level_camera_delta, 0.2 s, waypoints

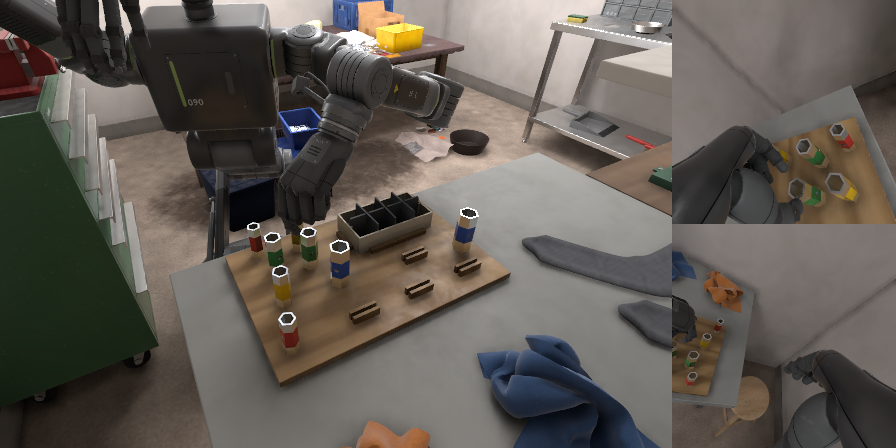R -285 130 556, 0 100 0, 8 0 -100, 96, tips 15 -12 123, 21 106 124, 4 106 125, -13 107 122, -28 104 102. L -51 359 471, -1 100 0, 66 0 75, 20, tips 15 -23 125, 15 -71 125, 6 -44 74, -10 -40 66, -21 -39 60. Camera 467, -1 61 79, 100 2 0

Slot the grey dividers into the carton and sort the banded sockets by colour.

R500500500500500500500 L500506501500500500501t500500500i500500500m500500499r500500500l500500500
